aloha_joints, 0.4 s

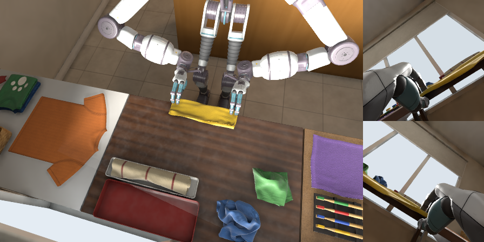R joints 58 53 -99 127 -70 -90 106, 506 -137 779, 84 0 -54, 54 1 84, 19, tips 21 39 153, 30 78 155, 6 78 155. L joints 44 56 -83 128 -74 -81 106, 504 160 780, 84 1 -54, -54 0 -84, 17, tips 21 -40 153, 30 -77 155, 6 -78 155. Torso joints 435. Base. Camera 1101 118 1812, -42 -17 -89, -26 96 -7
[0.776, 0.973, -1.455, 2.226, -1.285, -1.419, 1.853, 0.14, 0.021, -0.040, 0.153, 0.030, -0.077, 0.155, 0.006, -0.078, 0.155, 1.020, 0.921, -1.728, 2.221, -1.214, -1.563, 1.857, 0.16, 0.021, 0.039, 0.153, 0.030, 0.078, 0.155, 0.006, 0.078, 0.155, 0.435, 0.000, 0.000, 0.000]

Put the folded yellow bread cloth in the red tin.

[0.792, 0.996, -1.433, 2.290, -1.158, -1.393, 1.793, 0.01, 0.021, -0.048, 0.153, 0.029, -0.067, 0.155, 0.006, -0.069, 0.155, 1.037, 0.942, -1.704, 2.285, -1.095, -1.533, 1.802, 0.04, 0.021, 0.044, 0.153, 0.030, 0.068, 0.154, 0.006, 0.071, 0.154, 0.435, 0.000, 0.000, 0.000]
